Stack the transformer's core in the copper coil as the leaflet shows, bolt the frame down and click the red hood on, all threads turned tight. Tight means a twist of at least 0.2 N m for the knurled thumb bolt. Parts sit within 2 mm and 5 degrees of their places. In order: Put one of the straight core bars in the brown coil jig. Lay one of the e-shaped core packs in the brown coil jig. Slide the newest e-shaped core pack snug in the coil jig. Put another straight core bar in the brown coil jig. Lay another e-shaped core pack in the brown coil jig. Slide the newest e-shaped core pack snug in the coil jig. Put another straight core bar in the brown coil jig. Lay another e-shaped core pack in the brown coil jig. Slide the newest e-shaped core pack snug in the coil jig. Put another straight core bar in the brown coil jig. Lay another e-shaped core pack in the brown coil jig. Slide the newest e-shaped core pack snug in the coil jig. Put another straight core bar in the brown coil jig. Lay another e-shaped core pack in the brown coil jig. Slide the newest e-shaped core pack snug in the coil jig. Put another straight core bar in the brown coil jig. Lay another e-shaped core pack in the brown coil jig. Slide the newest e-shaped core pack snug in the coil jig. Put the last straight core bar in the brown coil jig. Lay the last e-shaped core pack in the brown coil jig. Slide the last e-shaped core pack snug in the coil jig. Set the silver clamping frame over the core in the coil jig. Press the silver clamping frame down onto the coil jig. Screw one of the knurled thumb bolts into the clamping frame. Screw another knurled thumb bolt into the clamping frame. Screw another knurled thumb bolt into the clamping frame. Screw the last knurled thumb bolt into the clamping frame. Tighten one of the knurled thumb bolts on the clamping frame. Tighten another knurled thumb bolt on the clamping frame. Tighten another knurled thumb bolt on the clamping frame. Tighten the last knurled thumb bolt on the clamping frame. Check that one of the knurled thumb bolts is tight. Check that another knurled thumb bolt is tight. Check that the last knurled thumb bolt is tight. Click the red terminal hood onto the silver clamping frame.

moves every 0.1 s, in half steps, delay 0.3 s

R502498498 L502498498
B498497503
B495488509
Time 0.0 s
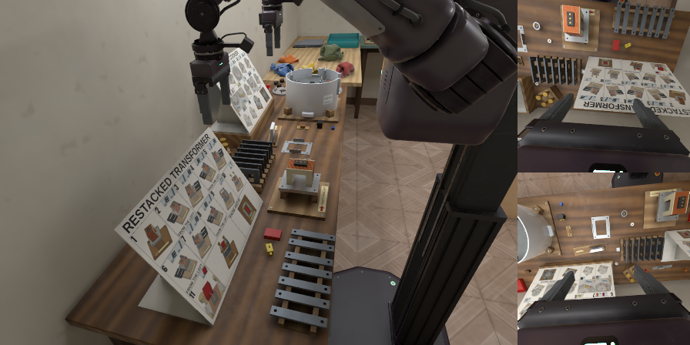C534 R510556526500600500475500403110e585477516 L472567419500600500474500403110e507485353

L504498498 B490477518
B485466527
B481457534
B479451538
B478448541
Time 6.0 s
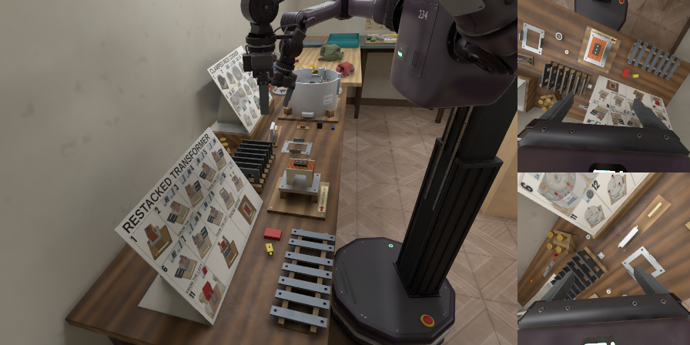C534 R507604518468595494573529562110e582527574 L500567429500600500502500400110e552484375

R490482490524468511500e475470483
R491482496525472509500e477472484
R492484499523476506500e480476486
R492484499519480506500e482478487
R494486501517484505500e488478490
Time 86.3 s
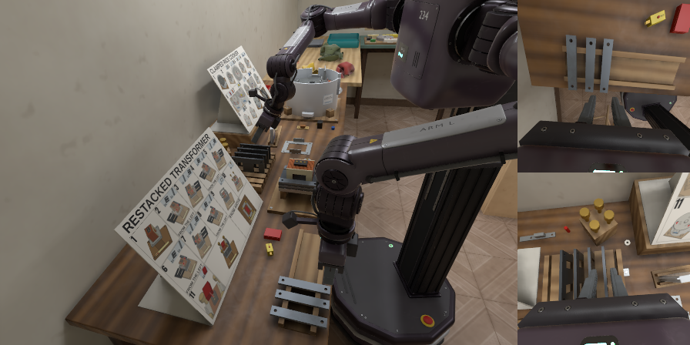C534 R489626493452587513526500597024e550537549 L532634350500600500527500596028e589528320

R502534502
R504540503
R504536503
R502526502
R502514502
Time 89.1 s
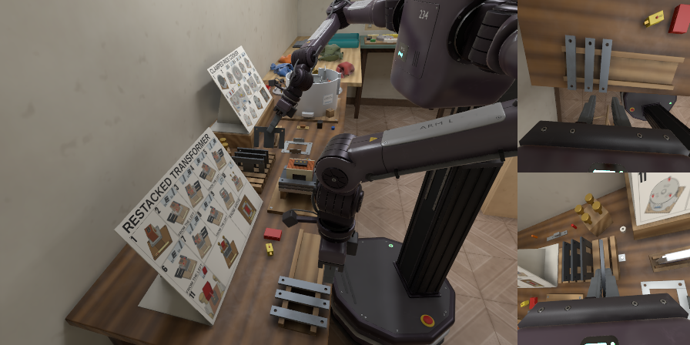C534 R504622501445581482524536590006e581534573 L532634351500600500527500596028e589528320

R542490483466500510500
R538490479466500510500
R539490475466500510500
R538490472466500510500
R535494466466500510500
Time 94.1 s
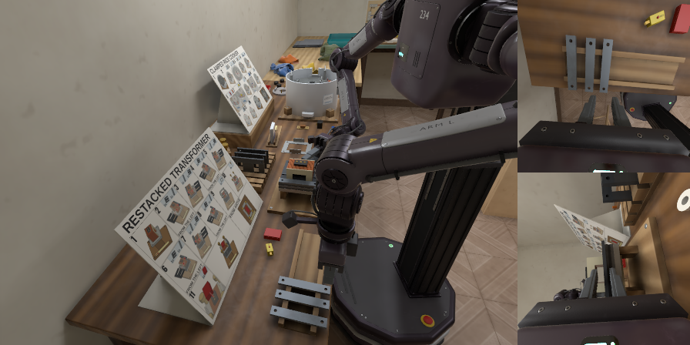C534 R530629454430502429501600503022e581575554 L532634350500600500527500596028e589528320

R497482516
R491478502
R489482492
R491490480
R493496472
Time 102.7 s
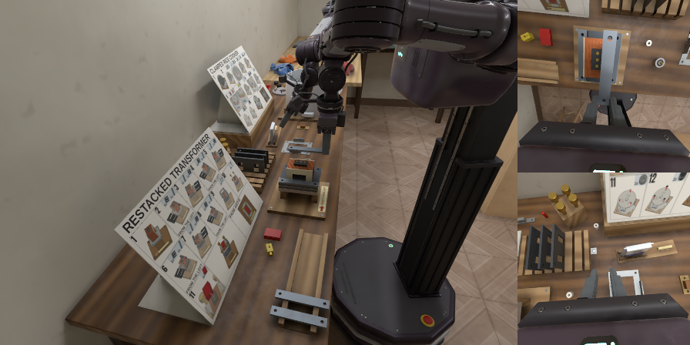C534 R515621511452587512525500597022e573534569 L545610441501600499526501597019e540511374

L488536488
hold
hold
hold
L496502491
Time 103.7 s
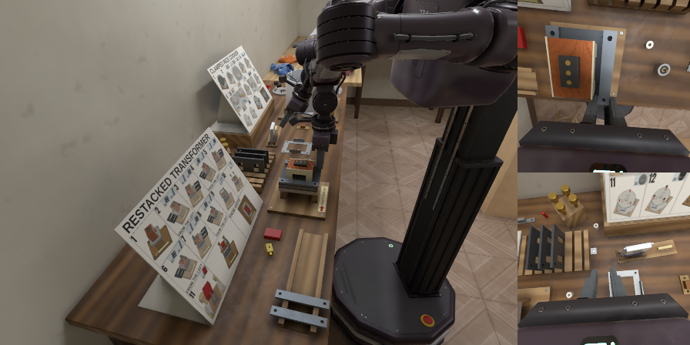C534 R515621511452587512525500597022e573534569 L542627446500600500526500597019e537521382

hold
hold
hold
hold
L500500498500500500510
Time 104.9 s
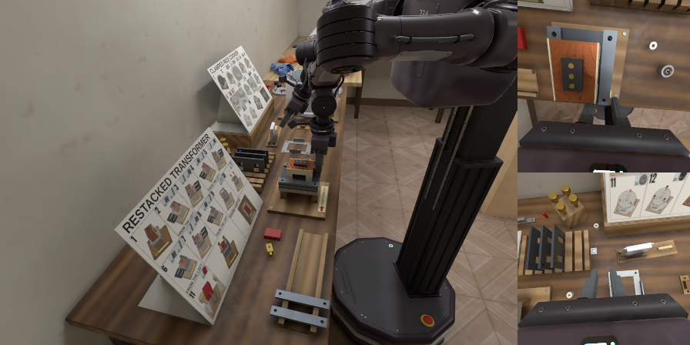C534 R515621511452587512525500597022e573534569 L541629445500600499526500597028e537522382

hold
hold
L501498494
hold
L503500496
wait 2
L517472495500500500496
L530442491
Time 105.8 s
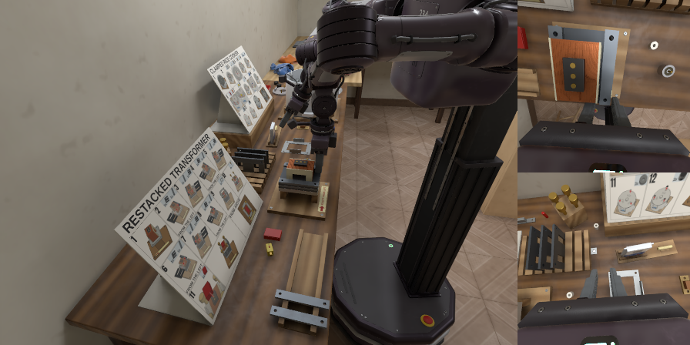C534 R515621511451587512525500597022e573534569 L541629444500600499526500597028e537522381

L511422498501500504500
L480416511504500511500
L442436526505500515500e508456510
L412464537505498519500
L398484544506500523500
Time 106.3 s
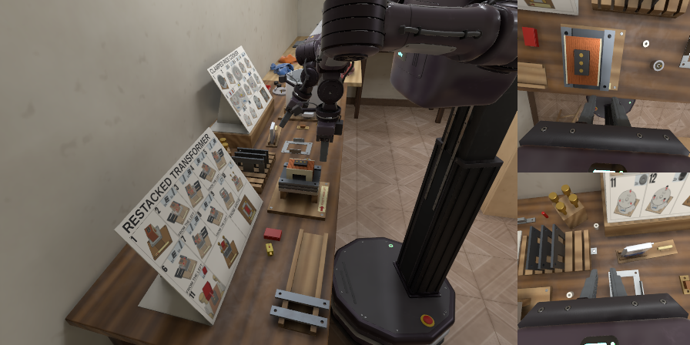C534 R515621511451587512525500597022e573534569 L543616445498600501526500597024e538516379

L394494544507500526500
L395500542507500526500
L397504542507500526500
L399512542507500526500
L399522542507500526500e496520546
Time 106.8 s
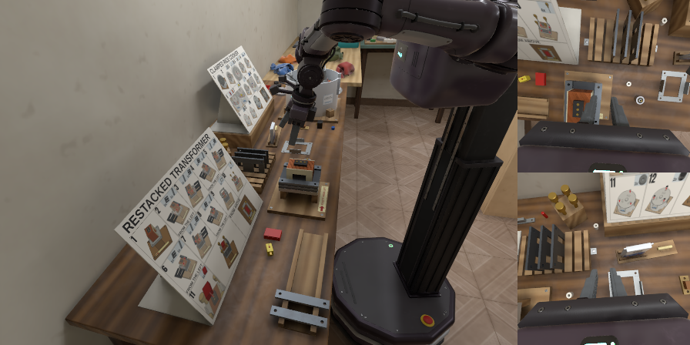C534 R515621511452587512525500597022e573534569 L518609455478597506525500597024e539510384

L401534541508500524500e495532548
L410544536506500521500
L439560523505500517500
L470564511
L491542502501500504500
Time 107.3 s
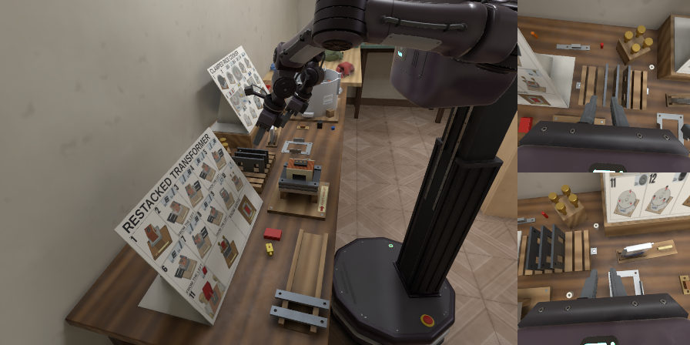C534 R515621511451587512525500597022e573534569 L489615467457590511525500597024e537515395

hold
L502502498
hold
hold
L502516498
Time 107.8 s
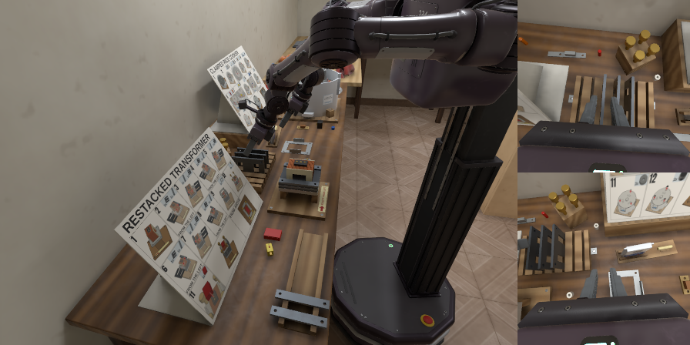C534 R515621511451587512525500597022e573534569 L483625470452587512525500597024e537525401

L502532498
L502538498
L502534498
L503524496
L503514496
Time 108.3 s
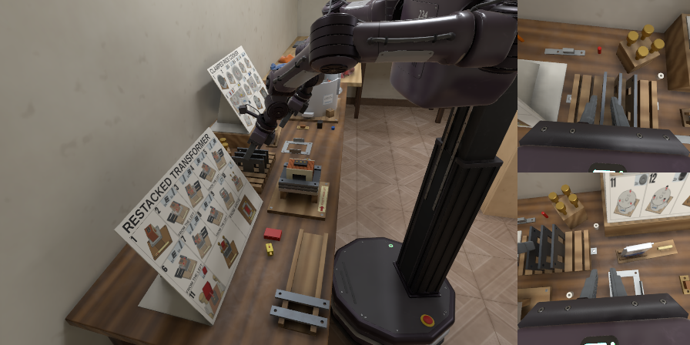C534 R515621511452587512525500597022e573534569 L482630470452587512525500597024e537527402

hold
L502500498
hold
hold
L502498498502500500476
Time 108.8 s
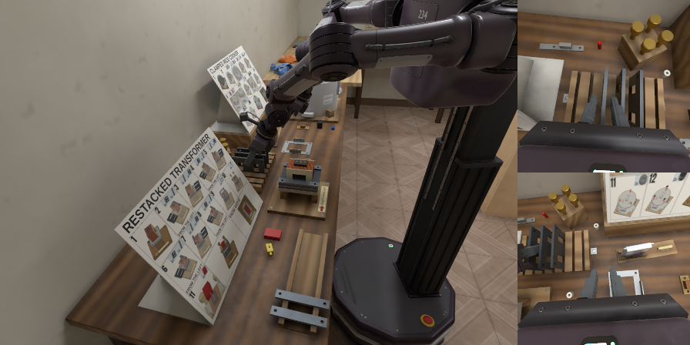C534 R515621511451587512525500597022e573534569 L482636470452587512525500597024e537532403

hold
hold
hold
hold
hold
hold
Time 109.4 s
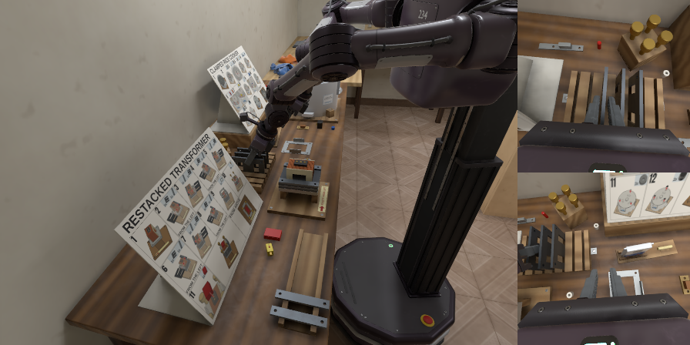C534 R515621511451587512525500597022e573534569 L483636470452587513525500597008e537532403

hold
L502454498
L505412495e497442483
L510398481511500498500
L523408466523500494500
L527416452532500494500
L530426447534500492500
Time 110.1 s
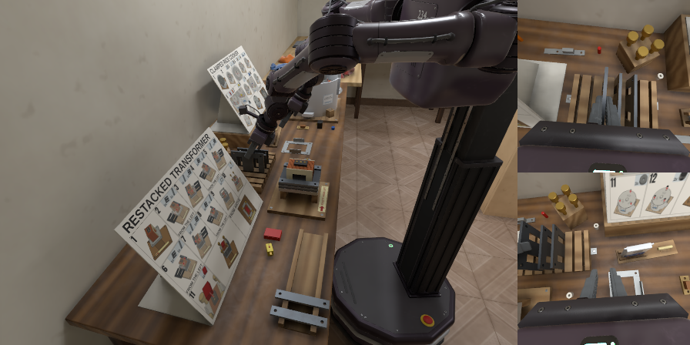C534 R515621511452587512525500597022e573534569 L483627470452587513525500597006e537525400

L530434447534500490500
L530440447536500490500
L530452445536500490500e552502381
L529462440536500490500
L528472434536502492500
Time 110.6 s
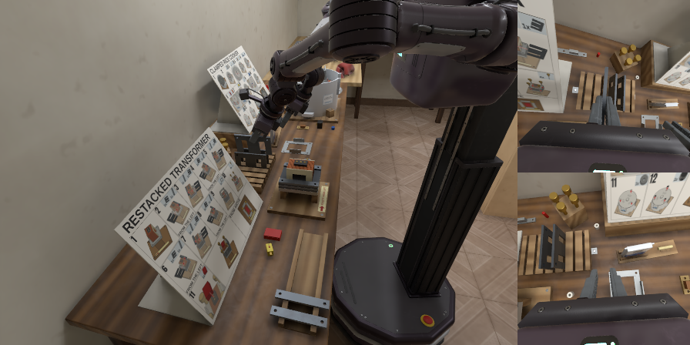C534 R515621511451587512525500597022e573534569 L490606458458583536524472593006e541515368

L529482430536502492500
L527490428536500490500
L525496427536500490500
L525500429536500490500
L528506434534500490500
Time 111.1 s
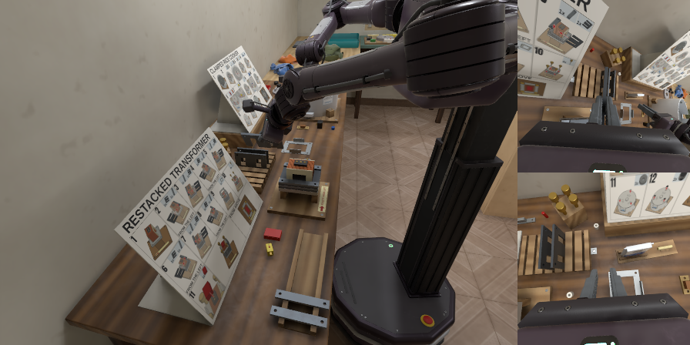C534 R515621511452587512525500597022e574534570 L497597441465570563521441578006e559519338

L529516440534500490500
L530524447536500490500
L531536455536500490500e522530492
L534546459534500492500e508534499
L537556466534500490500e495542507
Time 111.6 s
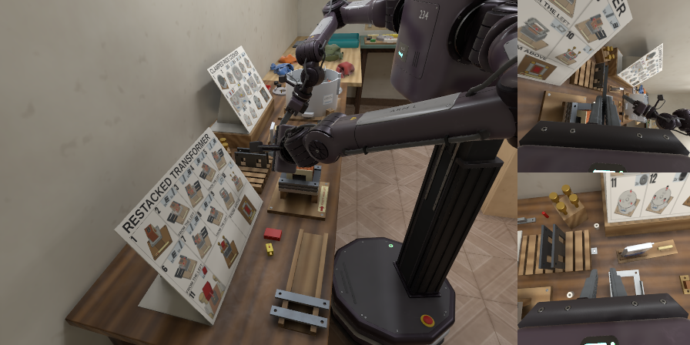C534 R515621511451587512525500597022e573534570 L505599422471548583514417553006e580529324

L538562472534498490500
L537564478534498492500
L533564486532500492500
L527556507525500494500
L518544524517500497500
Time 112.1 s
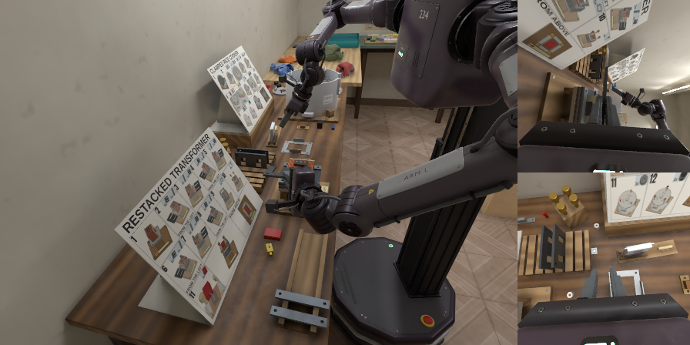C534 R515621511451587512525500597022e573534569 L514613412473520594506403523006e582540323

L508522522509500498500
hold
hold
hold
hold
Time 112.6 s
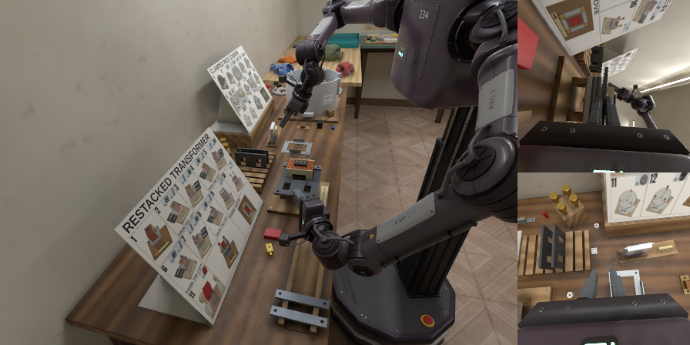C534 R515621511452587513525500597022e573534569 L520627413474503597500400503006e580557330

hold
hold
L499496504502500500500
hold
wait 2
L504498501
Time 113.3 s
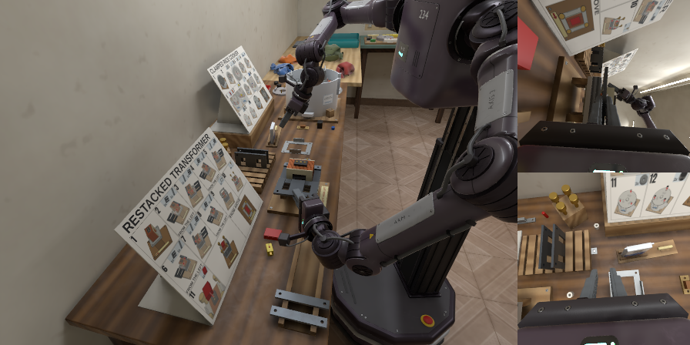C534 R515621511452587513525500597022e573534569 L519627413474503597500400503006e580558331

L505502505502500500500
L504504509
L504502511
L504500511502500500500
L506498511
L506496511
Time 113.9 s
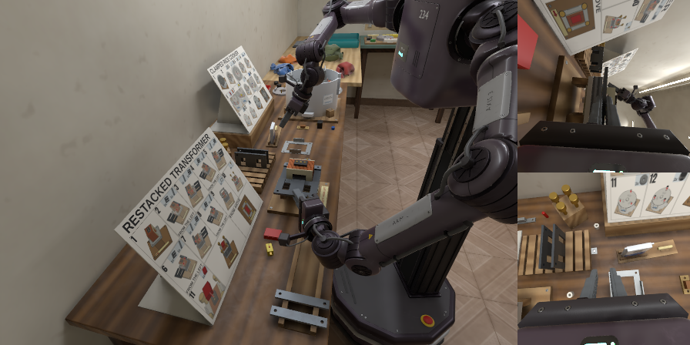C534 R515621511452587513525500597022e573534569 L520628414474502597500400502006e580559331

L506496511
L506496511
L504498511
L504498511
L506496511
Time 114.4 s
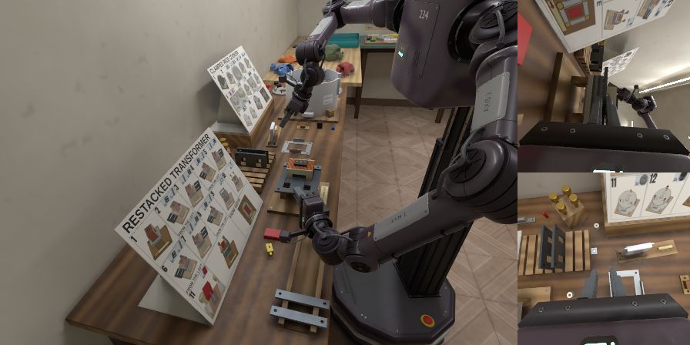C534 R515621511452587513525500597022e573534569 L520628417474502597500400502006e579559332

L506496511
L506498511
L506498511
L506498511
L504496511
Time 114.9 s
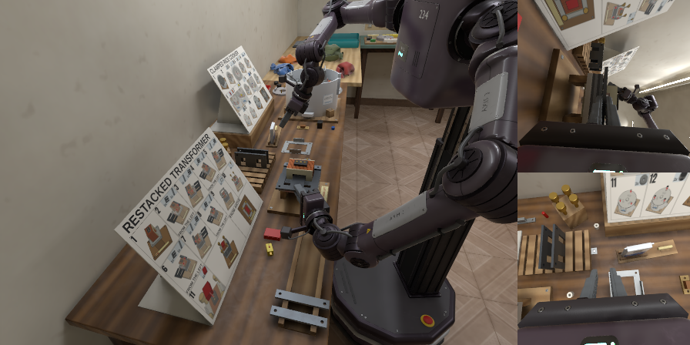C534 R515621511452587513525500597022e573534569 L521628420474502597500400502006e579559332

L504496511
L506498511
L504498509
hold
L502496500
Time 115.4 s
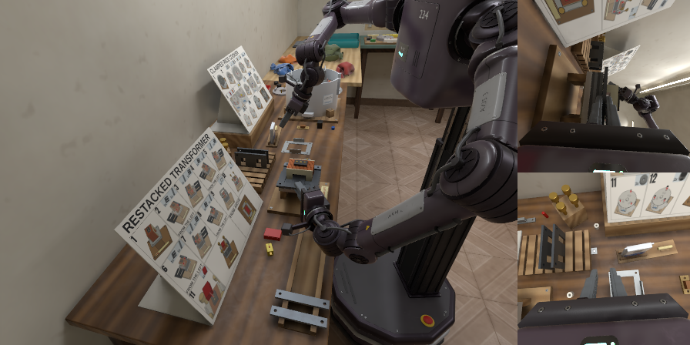C534 R515621511452587513525500597022e573534569 L522628423474502597500400502006e578560333

hold
L502498500500500500515
hold
hold
hold
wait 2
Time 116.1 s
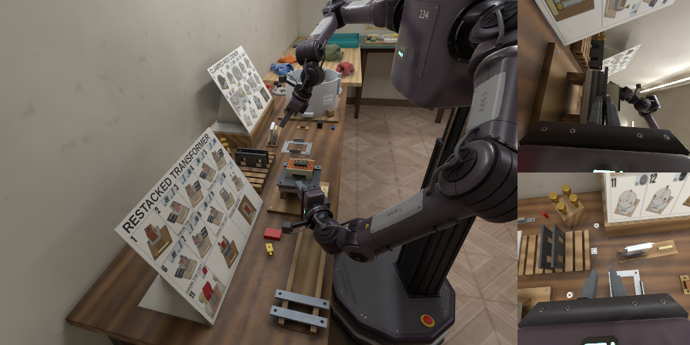C534 R515621511451587513525500597022e573534569 L522628424474502597500400502006e578560333

L502500498
L499498486
L495498473
L492500464
L491500462
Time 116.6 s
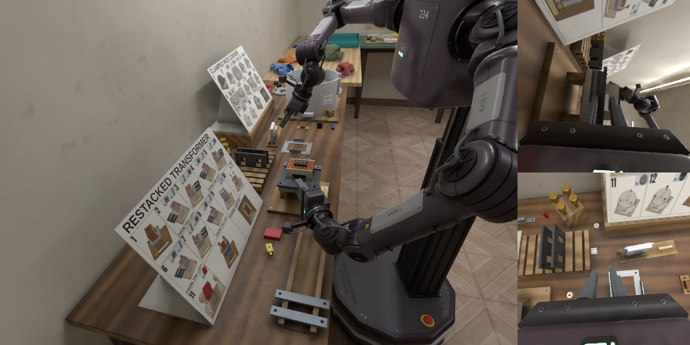C534 R515621511452587513525500597022e573534569 L522628424474502597500400502021e578560333

L491490474
L490480490
L493478507
L497482516
L504488523
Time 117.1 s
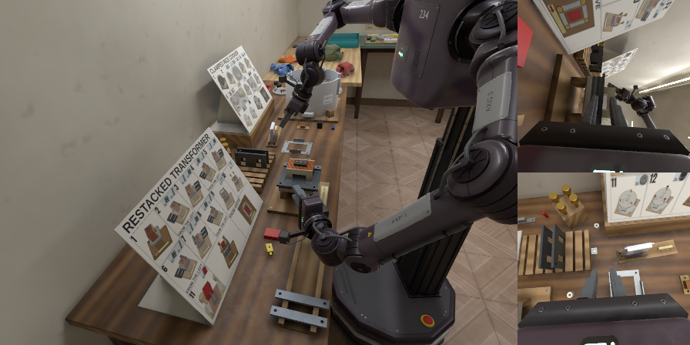C534 R515621511452587513525500597022e573534569 L519627416474502597500400502021e580559331

L507496528e486500508
L511498530
L511498530
L509498528
L508498522
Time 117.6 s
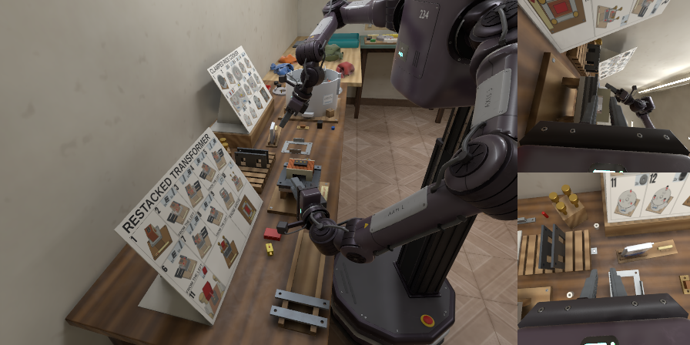C534 R515621511451587513525500597022e573534569 L519624421474502597500400502021e578557331

L506498511
hold
hold
hold
L494482464498500500507
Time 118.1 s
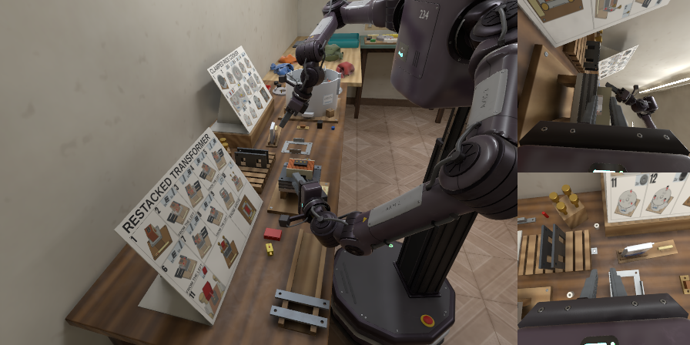C534 R515621511451587513525500597022e573534569 L520624426474502597500400502021e577557332

L489470427492502501500
L494480420482506501500
L504500434471508501500
L508510443465508502500
L510514445463510501500
L510514445464510499500e521460484
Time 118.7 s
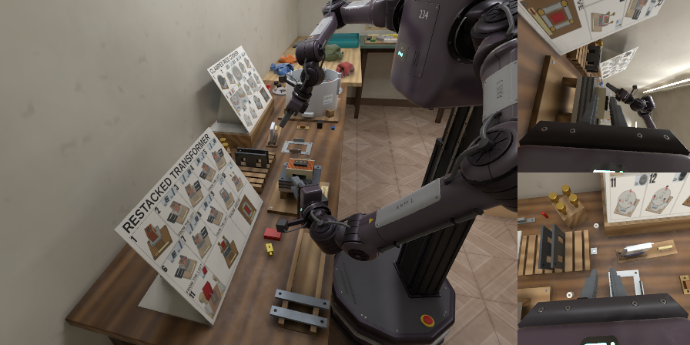C534 R515621511451587513525500597022e573534570 L519620414476509597501400509023e580549327

L510514445464510499500e527470485
L512514443465510500500e520476489
L510512443465510500500e516480493
L510512443464510499500
L510512445464510499500
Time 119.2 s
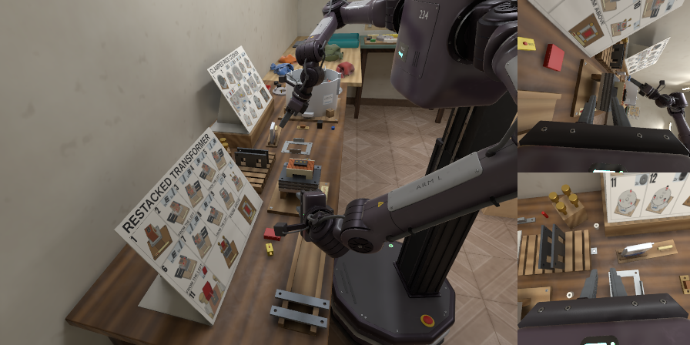C534 R515621511452587513525500597022e573534569 L521624399484541590503409542028e587536321

L510512443464510499500
L510512443464510499500
L509512441463510501500
L509512441463510501500
L509510441464510499500
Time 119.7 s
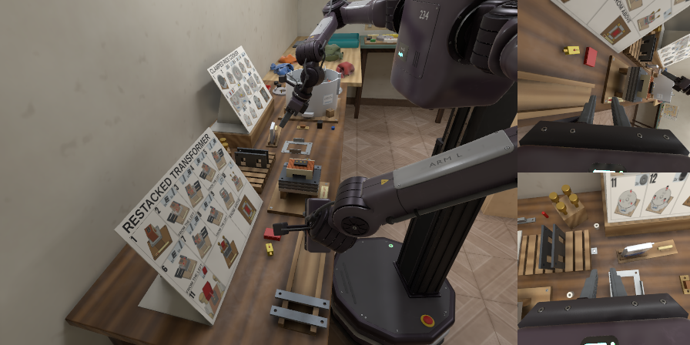C534 R515621511452587513525500597022e573534569 L524628382491568573507428569028e591531319

L509510441464510499500
L509510441464510499500e491500502
L509510441464510499500e493504503
Re496494497 L509508441464508499500e496500501
L509506441465508502500e494496501
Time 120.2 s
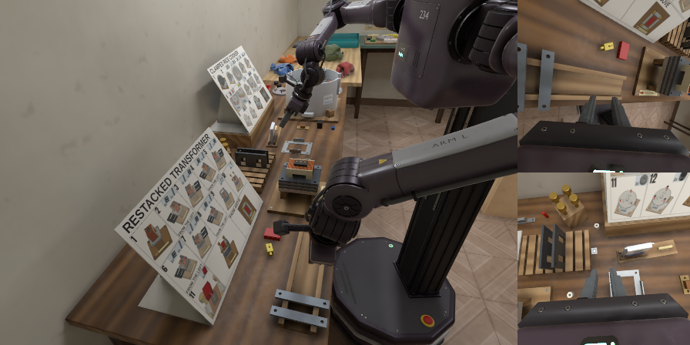C534 R515621511451587513525500597022e573534569 L526631366497589546515455588028e591528319

L511508439465510502500
L508512443465510500500
L504532456474506499500
L505552472482504501500
L504538489
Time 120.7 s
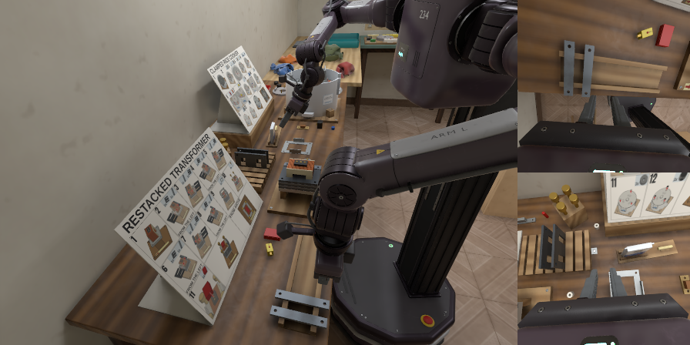C534 R515621511452587513525500597022e573534569 L529634349499599515523486596028e591528319

hold
L502498500
hold
L502500502
L502510500
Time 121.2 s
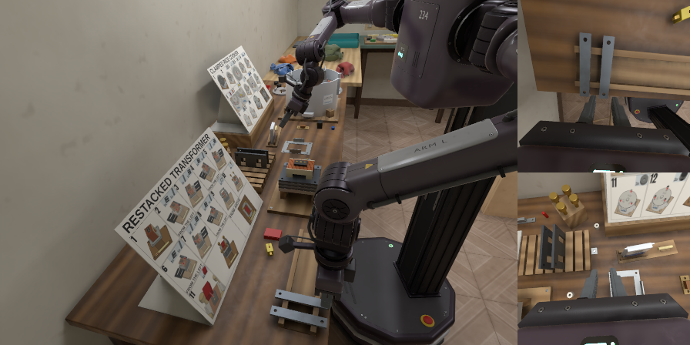C534 R515621511452587513525500597022e573534569 L530642342500600500527500596028e587529321

L502522500
L502526500
L502524500
L502518500
L502512500
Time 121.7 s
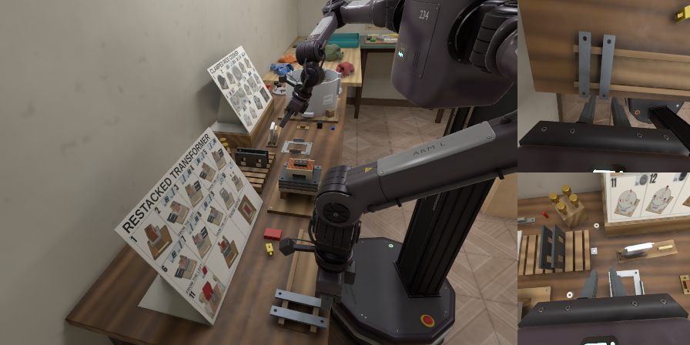C534 R515621511452587513525500597022e573534569 L530644342500600500527500596028e586530321

hold
hold
hold
L502498500500500500472
hold
